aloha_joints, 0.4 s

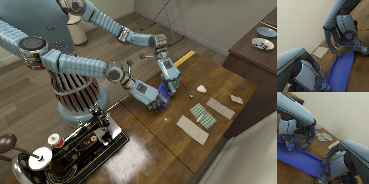R joints 100 -8 -84 35 -111 32 -134, 621 349 18, -14 15 -98, 81 59 -3, 30, tips 16 51 128, 17 127 127, 6 69 82, -9 63 72, -21 61 62. L joints 19 45 23 94 54 -62 -15, 599 449 19, 8 1 -100, -99 9 -8, 0, tips 17 -73 126, 17 -106 128, 7 -69 81, -9 -63 72, -20 -60 63. Torso joints 246. Camera 923 110 592, -54 28 -80, 47 88 0
[0.326, 0.794, 0.396, 1.639, 0.934, -1.085, -0.253, 0.00, 0.017, -0.073, 0.126, 0.017, -0.106, 0.128, 0.007, -0.069, 0.081, -0.009, -0.063, 0.072, -0.020, -0.060, 0.063, 1.741, -0.135, -1.470, 0.605, -1.939, 0.567, -2.344, 0.28, 0.016, 0.051, 0.128, 0.017, 0.127, 0.127, 0.006, 0.069, 0.082, -0.009, 0.063, 0.072, -0.021, 0.061, 0.062, 0.246]

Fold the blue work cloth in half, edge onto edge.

[0.326, 0.843, 0.395, 1.585, 1.051, -1.102, -0.397, 0.00, 0.016, -0.071, 0.126, 0.017, -0.106, 0.128, 0.007, -0.069, 0.081, -0.009, -0.063, 0.072, -0.020, -0.060, 0.063, 1.740, -0.142, -1.467, 0.593, -1.929, 0.569, -2.360, 0.28, 0.016, 0.051, 0.128, 0.016, 0.128, 0.128, 0.007, 0.069, 0.081, -0.009, 0.063, 0.071, -0.020, 0.061, 0.062, 0.246]
